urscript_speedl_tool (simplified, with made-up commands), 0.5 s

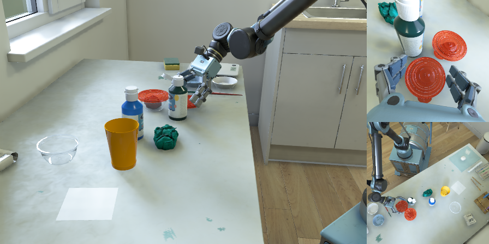R 10 459 1177, -57 71 -42, -60 0 80, 107. Camera 498, 1 43 91, 100 -2 0

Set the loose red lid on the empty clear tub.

speedl(in_tool([0.077, 0.046, -0.112, 0.03, 0.00, -0.02]), a=5)
rq_move(47)
